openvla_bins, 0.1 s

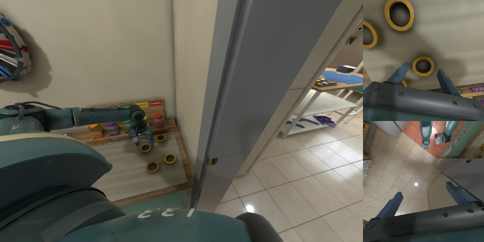R 354 22 131, 0 76 65, -88 -31 37, 110. L -198 127 657, -2 77 64, -99 -10 9, 73. Base. Head 29 40. Camera 1392, 0 -76 -64

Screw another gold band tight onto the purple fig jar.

128 128 128 128 128 128 255 128 131 130 128 128 128 170 128 128 128 128 128
